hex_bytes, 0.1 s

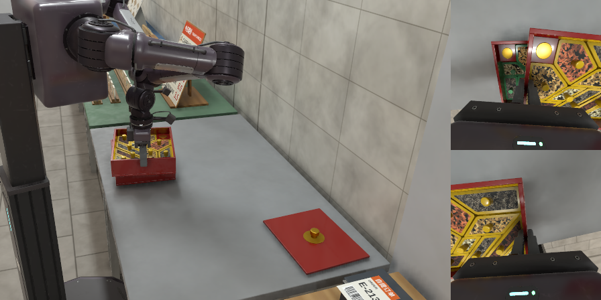R -228 671 1256, 0 100 0, 17 0 -99, 7. L -268 672 1490, 0 100 0, 17 0 -99, 7. Base. Camera 795, 2 44 90, 100 -4 0

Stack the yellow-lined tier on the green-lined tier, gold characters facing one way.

7FE7F97FF800800800FFF7FE7F9801800800800FFF80E7D2863
